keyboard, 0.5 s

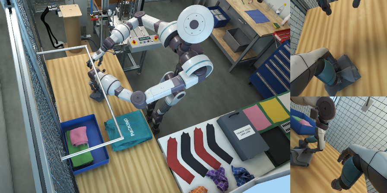R -183 1506 1280, -18 97 -15, -75 -24 -62, 71, tips 21 13 154, 30 103 154, 5 104 155. L -124 1603 1071, 46 84 -30, 71 -54 -45, 5, tips 21 -38 154, 30 -64 155, 6 -63 154. Base. Camera 1669, 16 82 55, 98 -19 0

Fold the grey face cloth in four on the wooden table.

L> z30 thumb -2 39 7 index 1 -36 6 middle -1 -34 5
